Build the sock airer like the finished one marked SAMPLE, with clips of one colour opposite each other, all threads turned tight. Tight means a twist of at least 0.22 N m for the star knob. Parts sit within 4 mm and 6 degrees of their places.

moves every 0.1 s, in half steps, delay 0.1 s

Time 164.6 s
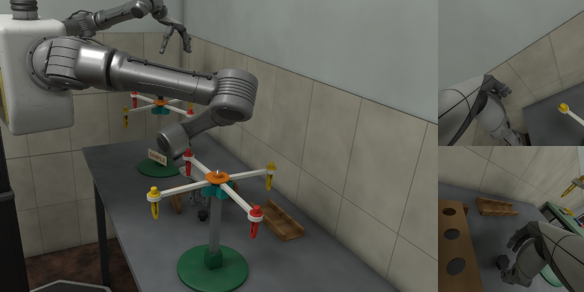C522 R496661520500600500590500457045t514520634i525582635m507582635r489543571e511559476 L458567664500600500420500439104t509510633i525388635m507387635r489387631e358550673

hold
hold
R498510499
R498524499
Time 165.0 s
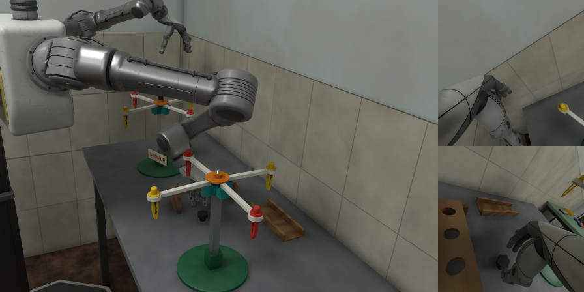C522 R496661520500600500590500457045t514520634i525582635m507582635r489543571e511559476 L458567664500600500420500439104t509510633i525388635m507387635r489387631e358550673

R498528499
R498524499t500501500i500499500m500499500
R498516499t501504500i500495500m500496500
R498508499m500496500
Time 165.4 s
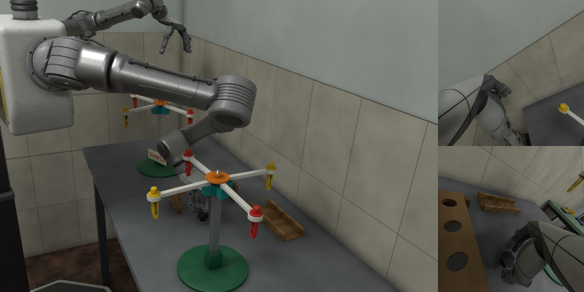C522 R496667520500600500590500457044t514520634i525581635m507581635r489543571e510563477 L458567664500600500420500439104t509510633i525388635m507387635r489387631e358550673

R498504499t501504500i500495500m500496500
Ri500496500m500496500
Rt500503500i500496500m500496500
Ri500495500m500496500
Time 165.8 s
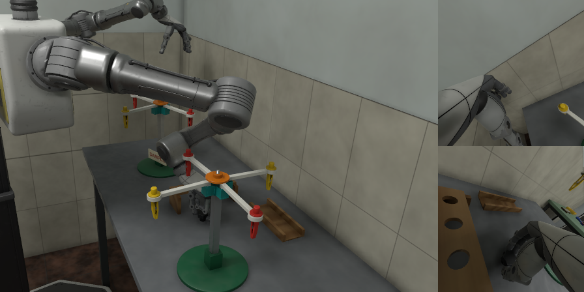C522 R496668520500600500590500457034t514525634i525574635m507575635r489543571e510565477 L458567664500600500420500439104t509510633i525388635m507387635r489387631e358550673

Rt500503500i500495500m500496500
Rt500499500i501500500m500496500
R498494499i500501500m500496500
R499472497t500504499i499497499m500499499
